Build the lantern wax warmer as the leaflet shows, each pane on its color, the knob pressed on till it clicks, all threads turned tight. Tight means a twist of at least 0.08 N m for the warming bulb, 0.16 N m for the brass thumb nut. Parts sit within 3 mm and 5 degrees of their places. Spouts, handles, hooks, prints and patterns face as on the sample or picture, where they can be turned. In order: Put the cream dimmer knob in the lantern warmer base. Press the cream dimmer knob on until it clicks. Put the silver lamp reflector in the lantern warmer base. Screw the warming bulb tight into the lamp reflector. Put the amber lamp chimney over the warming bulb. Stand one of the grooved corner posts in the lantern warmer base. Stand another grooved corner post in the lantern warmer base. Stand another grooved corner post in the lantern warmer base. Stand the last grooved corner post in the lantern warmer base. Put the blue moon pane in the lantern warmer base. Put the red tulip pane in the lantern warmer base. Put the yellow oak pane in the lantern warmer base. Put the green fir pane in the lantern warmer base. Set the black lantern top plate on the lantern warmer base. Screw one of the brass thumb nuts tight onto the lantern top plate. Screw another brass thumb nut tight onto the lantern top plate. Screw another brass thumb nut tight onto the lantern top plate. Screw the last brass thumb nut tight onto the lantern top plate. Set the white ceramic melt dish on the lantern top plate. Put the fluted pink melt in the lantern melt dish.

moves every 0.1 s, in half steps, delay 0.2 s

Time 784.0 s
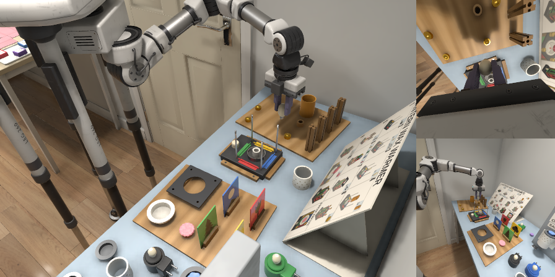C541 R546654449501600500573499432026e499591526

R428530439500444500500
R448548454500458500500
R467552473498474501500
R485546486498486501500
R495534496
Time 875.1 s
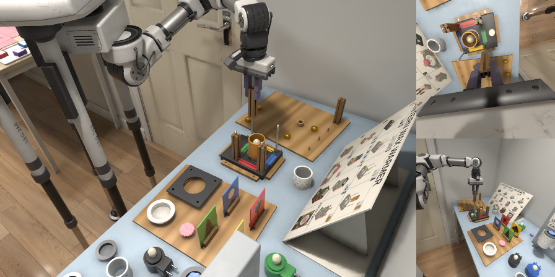C541 R524637447500600499421500562020e493588532

R500546500
R500556500
R500564500
R500564500
R501564502
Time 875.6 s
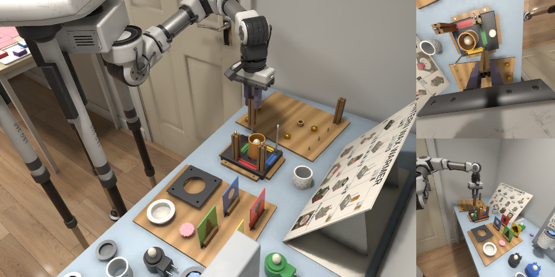C541 R524645447499600500421500562020e494592532

R501560502
R501550502
R501538502
R501524502
R501514502
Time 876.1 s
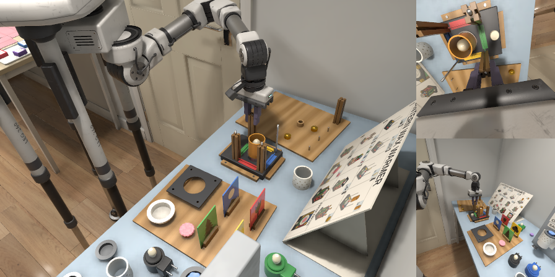C541 R524662447499600499421500562020e496599533

hold
R501502502
hold
hold
R503500500499500498511
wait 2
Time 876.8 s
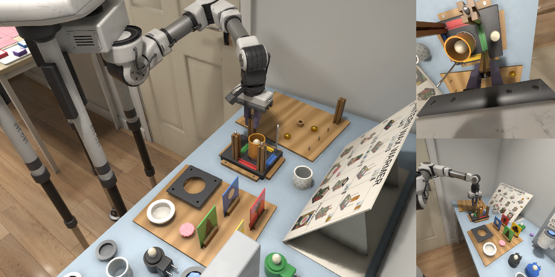C541 R524665447500600500421500562020e497600533

R501500502500500500500
R501500502
hold
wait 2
R500486500
R500468500
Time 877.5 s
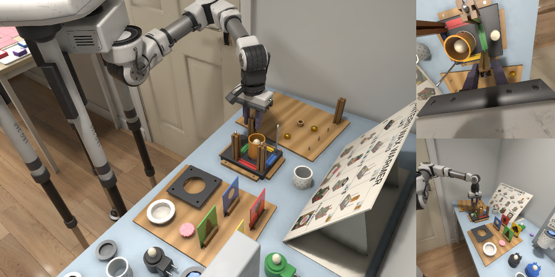C541 R525665447500600499422500562031e497601534

R506442501
R514428505500500500506
R537438509500502500500
R563460517
R587482522500504500500
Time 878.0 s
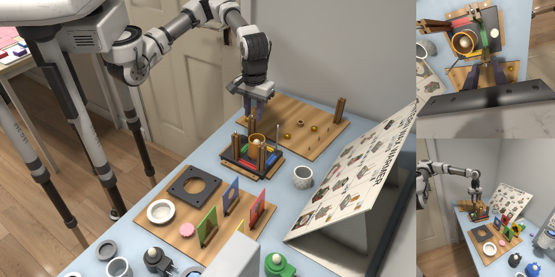C541 R526654447500600499422501562031e495596533

R601494527
R607500529502504499500
R607500529502504499500
R607502529502506499500
R609502531
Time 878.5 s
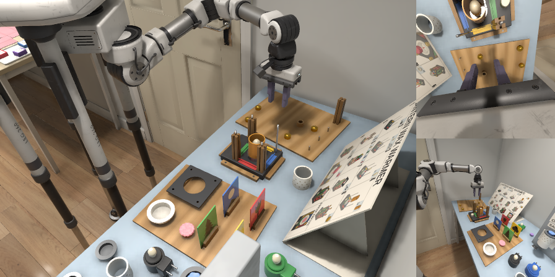C541 R547649454500600499423500564037e498597530

R609500531499504498500
R609500528500504497500
R609500528500506497500
R609502528
R603502527502504499500
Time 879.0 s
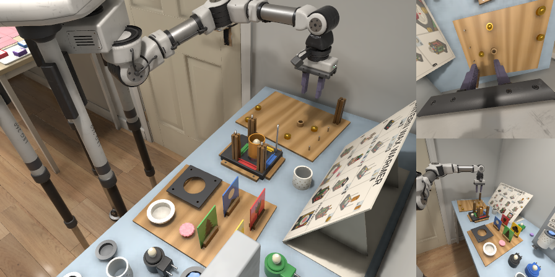C541 R572649461499600499426500567037e506600520

R594502524502504499500
R569514518
R544526512500502497500
R524532505
R510528503
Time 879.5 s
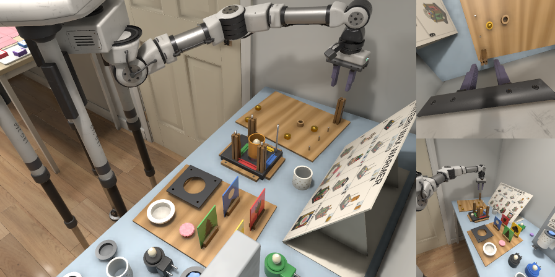C541 R598650469499600500428500569037e514603501

R502518499
hold
hold
hold
hold
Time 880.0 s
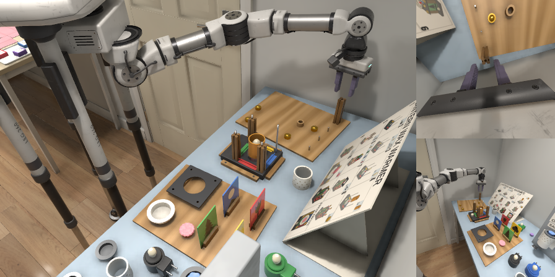C541 R601655470500600500429500570037e515606500

R500510500
R500520500
R500534500
R500540500
R500542500
R501540502
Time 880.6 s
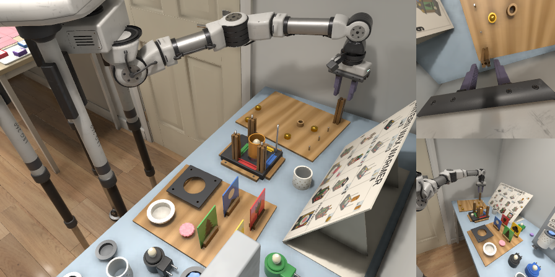C541 R601660470500600500429500570037e516608500

R500534500
R500524500
R500512500
R500504500
hold
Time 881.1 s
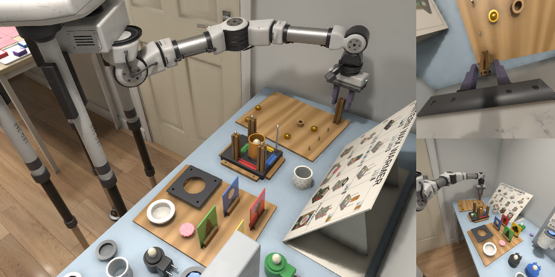C541 R601669470500600500429500570037e516612502

R500500500500500500464
hold
hold
hold
hold
hold
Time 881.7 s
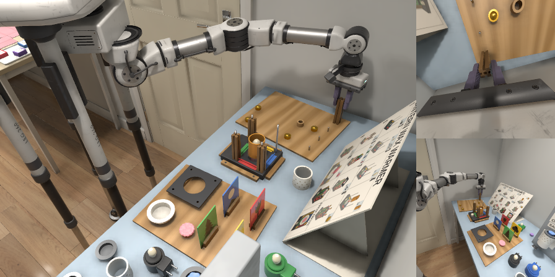C541 R601669470500600500429500570020e516613502

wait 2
R499486498
R499468498
R494446495
R483436490
R460438477500498500500
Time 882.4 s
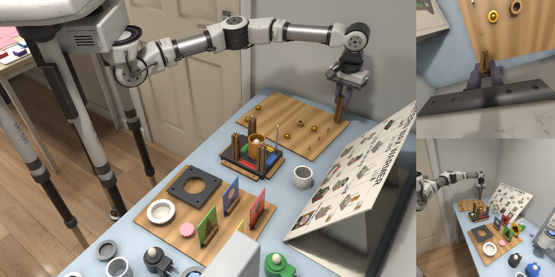C541 R601666470500600500429500570020e516611502

R438446464500496500500
R422450454
R415452451500496503500
R414452450500494503500
R415452451
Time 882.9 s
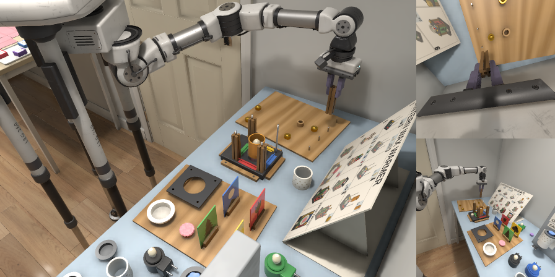C541 R587650461501600500427501569020e512603509

R416450448498496501500
R415452451498496501500
R414452450500494500500
R414452450
R416452448501496502500
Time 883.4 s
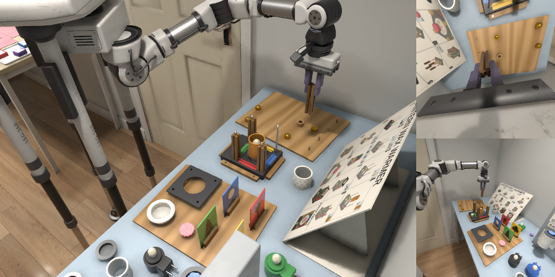C541 R568639449501600500425501566020e507594515

R420452450500496503500
R429458456498496501500
R441470465498496501500
R459494476
R476518485
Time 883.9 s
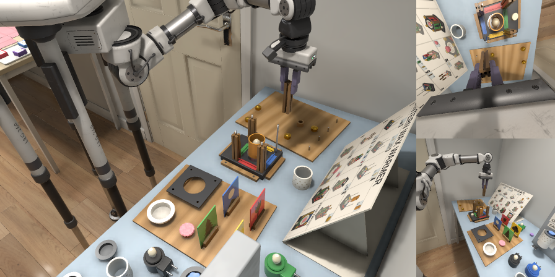C541 R548627437501600500422501563020e504586514

R491530494
R496528498
R500516500
R500506500
hold
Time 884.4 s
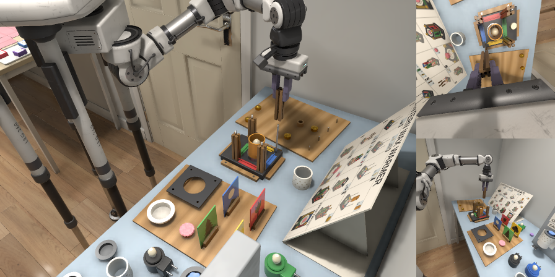C541 R542630433500600499421500562020e504586514

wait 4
R500510500
R500518500
R501524502
R501522502
R500520500
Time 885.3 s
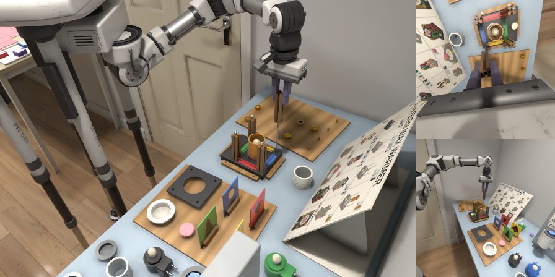C541 R542633433500600500421500562020e504587515

R500514500
R500508500
hold
hold
hold
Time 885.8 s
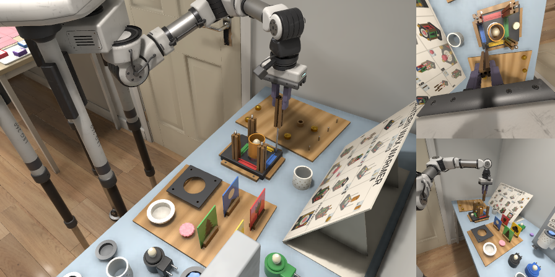C541 R542637433500600499421501562020e505589515

R500512500
R500526500
R500546500
R500558500
R500564500
R501564502
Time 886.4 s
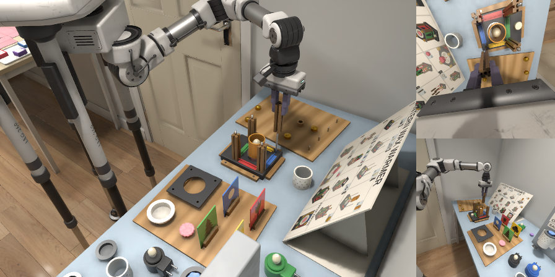C541 R542644433500600500421500562020e505592516

R501564502
R501562502
R503550500
R501536502
R501524502
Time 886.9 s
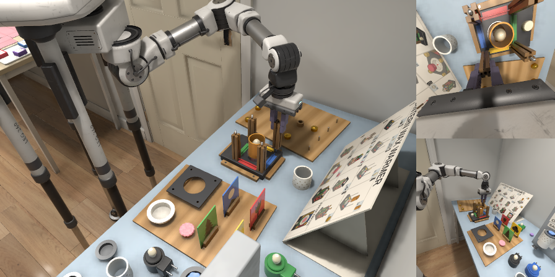C541 R542660433500600499421500562020e507599517

R501516502
hold
R501502502
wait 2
R501500502500500500511
hold
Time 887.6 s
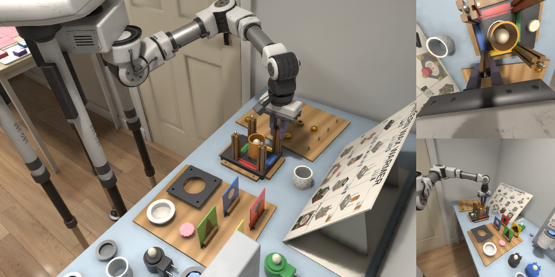C541 R542665433500600499421501562020e508602517

hold
hold
hold
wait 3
R500484500
R499464498
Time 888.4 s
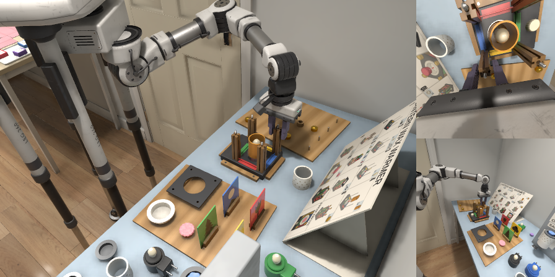C541 R542665433500600499421501562031e508602517

R496438495
R489428486500500500489
R471440465
R452464441500498500500
R438486424
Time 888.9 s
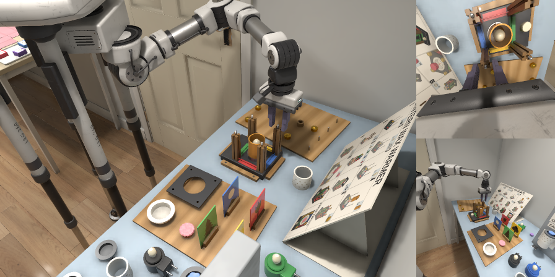C541 R542656433500600499421501562031e507597516

R429496416500496500500
R425502411500496500500
R425502411501496502500
R427504410501496502500
R427502410500496500500
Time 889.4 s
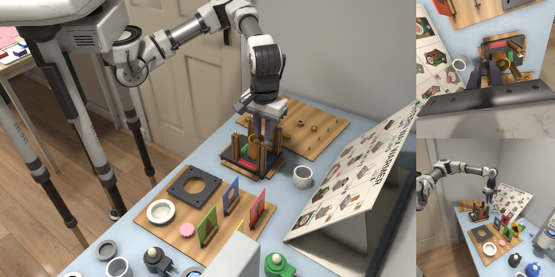C541 R526649413501600500420501560020e511592503

R429502413500496500500e515514414
R434504422e513522418
R450516440498498501500
R467526460
R484530479
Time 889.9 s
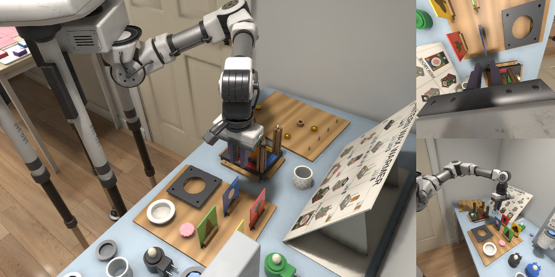C541 R508650390500600501418500557020e515593480

R494530492
R500520500
hold
hold
hold
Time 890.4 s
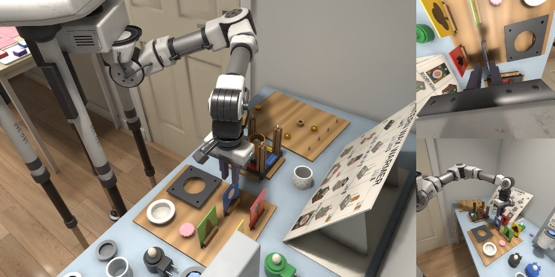C541 R504657385500600500418500557020e516595474

hold
R500514500
R500530500
R500544500
R500546500
R500542500
R498534501
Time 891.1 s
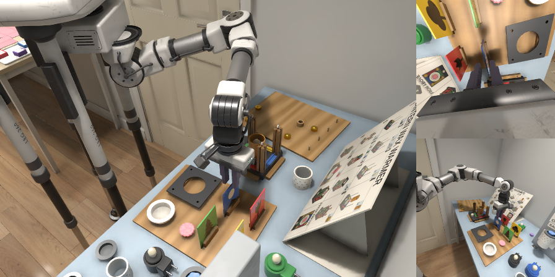C541 R504662385500600500418500557020e517598474

R500518500
hold
R500500500
R500500500500498500481
hold
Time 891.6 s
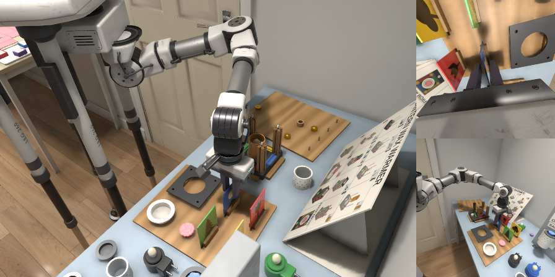C541 R504669385500600500418500557020e517601474

R500500500500500500500
hold
hold
hold
hold
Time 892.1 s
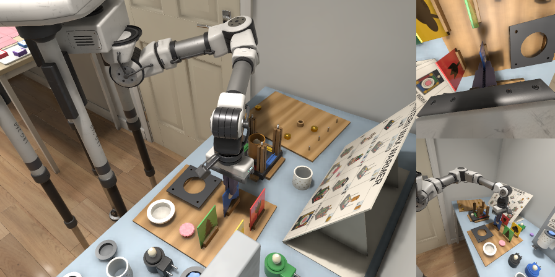C541 R504669385500600500418500557003e517601474

hold
R500484500
R501466502
R505442506
R514424515
R528416534500502500500
R543416550
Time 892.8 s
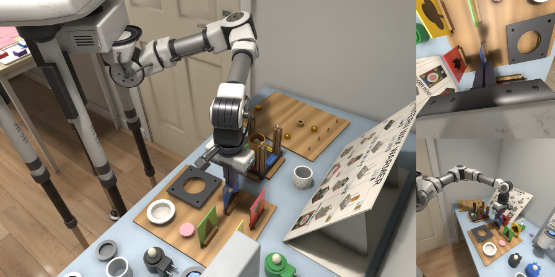C541 R504660386500600500418500557002e517598475

R549418558500504500500
R550420560
R552424561502504499500
R555432566
R561446574502504499500
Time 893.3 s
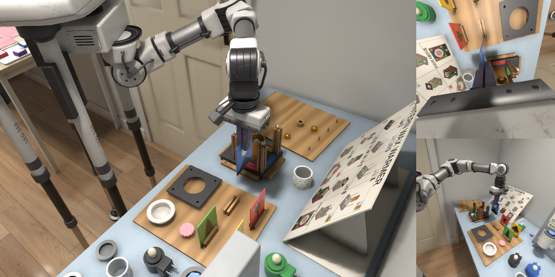C541 R515639399500600499419501558002e513590488

R565462579
R564478577500504500500
R558492569
R542510549502504499500
R525526529
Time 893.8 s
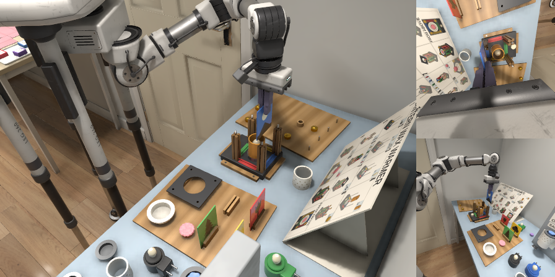C541 R530628418500600499421501561002e509588503

R511534512
R504530505
R500518500
R500508500
hold
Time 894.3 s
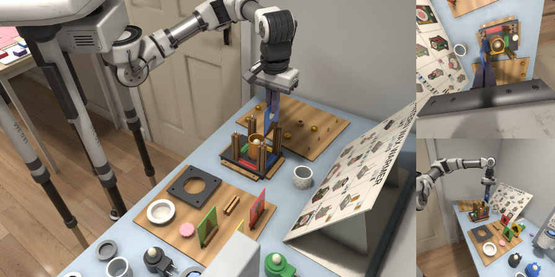C541 R535634424501600500422501562002e508591509

hold
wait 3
R500508500
R499516498
R499522498
R500522500
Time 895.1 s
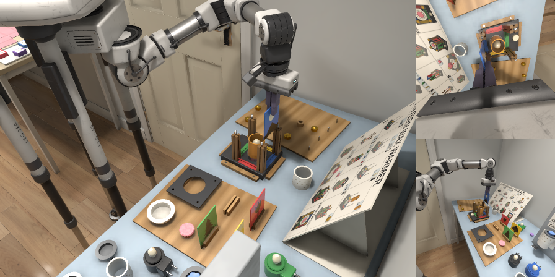C541 R535636424501600500422501562002e509592509

R500518500
R500514500
hold
hold
R500500500
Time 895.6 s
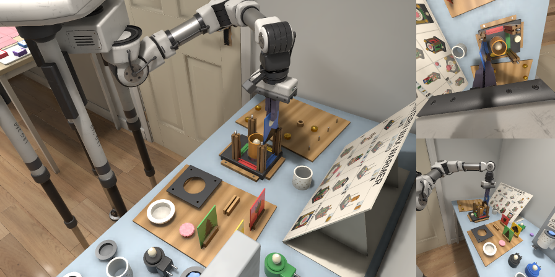C541 R535641424501600500422501562002e509594510

hold
R500502500
R500514500
R500530500
R500546500
R498556501
R498560501
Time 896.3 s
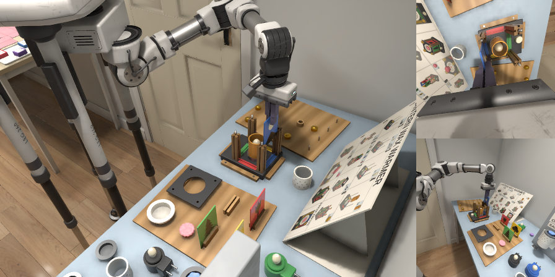C541 R535645424501600500422501562002e509596510

R500560500
R500556500
R500550500
R500536500
R500522500
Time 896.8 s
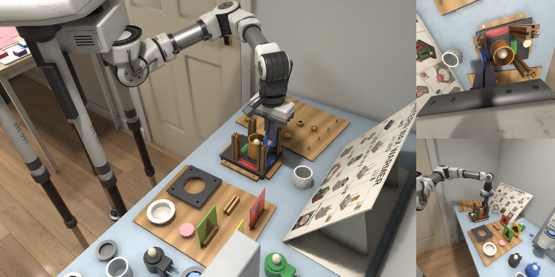C541 R535658424501600500422501562002e511603511

hold
R500502500
hold
hold
R500500500500500500512
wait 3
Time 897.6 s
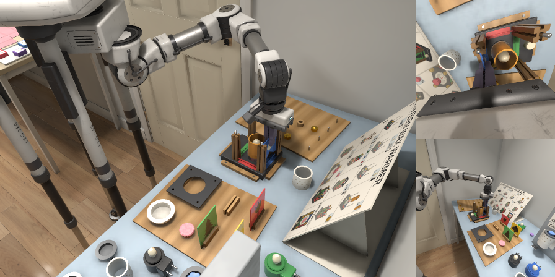C541 R535664424501600500422501562002e511605511

hold
hold
hold
hold
R500486500
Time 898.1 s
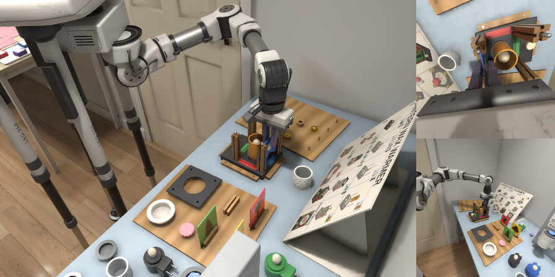C541 R535664424501600500422501562014e511605511

R500468500
R500444500
R500432497500500500505
R494442482500498500500
R487464460
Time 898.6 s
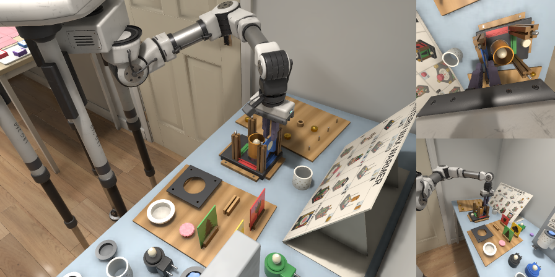C541 R535658424501600500422501562014e511602511

R478486431501498502500
R473496408501496502500
R467500397498496501500
R467502394498496501500
R467504394500496500500
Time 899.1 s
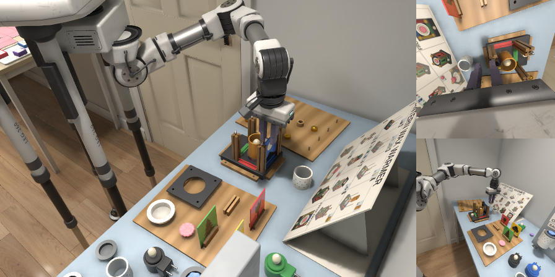C541 R530649408500600501420500560019e514597499

R467504394500496500500
R468504399499496498500
R471504409497496500500
R478516431
R487528457500498500500
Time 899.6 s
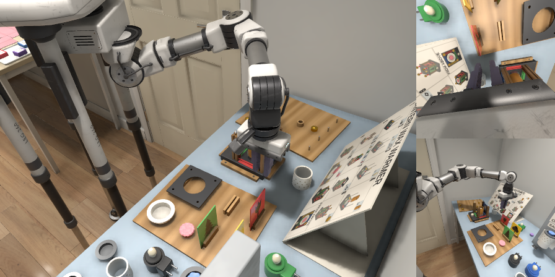C541 R523650384500600501418500558019e516597474

R494532479
R498528494
R500518500
hold
R500500500
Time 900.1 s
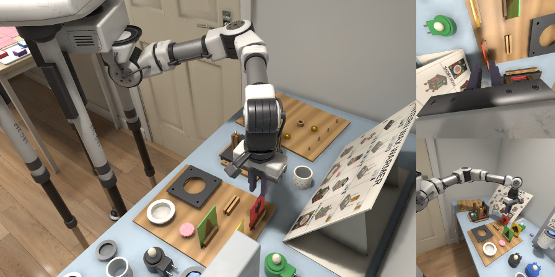C541 R520656374500600501417500556019e516599464

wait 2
R500514500
R500530500
R500544500
R500548500
R500544500
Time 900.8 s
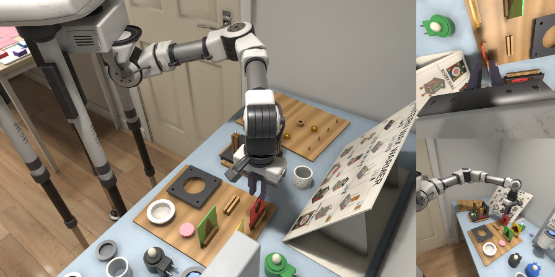C541 R520661374500600500417500556019e516601464

R500534500
R500518500
hold
R500500500
R500500500500500500481
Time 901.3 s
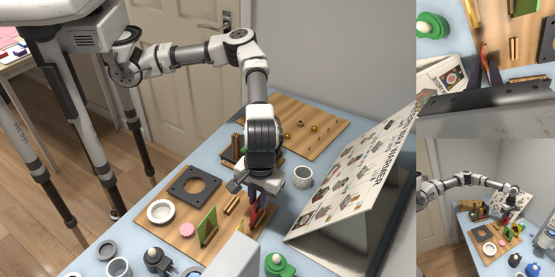C541 R520669373500600500417500556019e517606464

hold
hold
hold
hold
hold
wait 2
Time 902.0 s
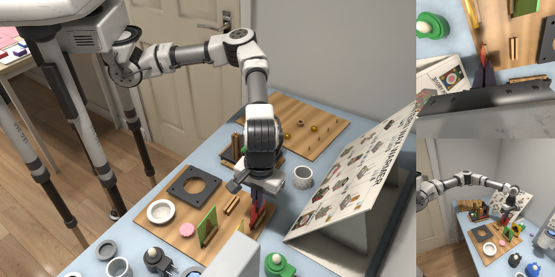C541 R520669373500600500417500556002e517606464

R500486500
R500470500
R501450504500496500500
R501440512500490500500
R500440533500472500500
R500446553500452500500
R500450573500436500500
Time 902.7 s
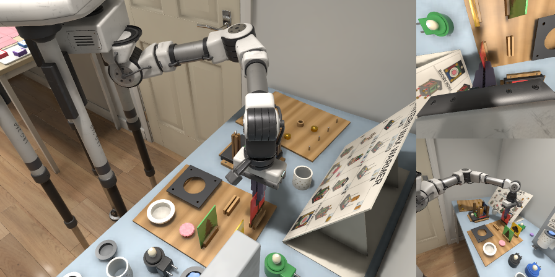C541 R520660374500600500416500554002e517601465

R500448583500428500500e493464580
R500446586501424502500e487462582
R500446586501424502500e482462579
R500446586503424500500e484480578
R500446586503424500500e482484579
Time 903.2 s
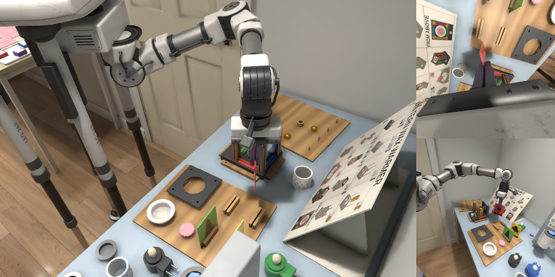C541 R520646392500600500400500502002e515591483

R500448583501424502500
R499450578501428502500e473478571
R500458566501440502500e481498557
R500472553501454502500e485502544
R501498534500470500500e490502530
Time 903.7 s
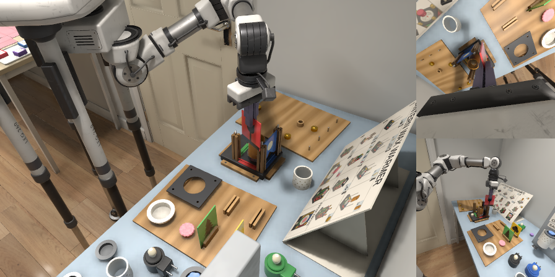C541 R519634412500600500417500445002e508585503

R500518520502482499500
R500530507
R501528502500498500500
R500518500
hold
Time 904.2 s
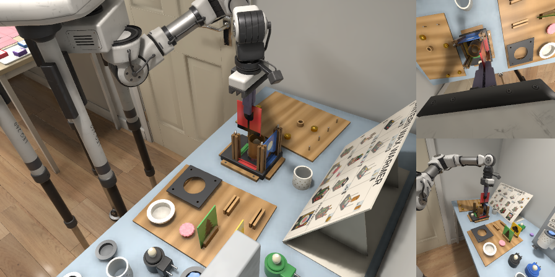C541 R519632422499600501438500422002e506586510

hold
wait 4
R500510500
R500518500
R498524501
R498524501
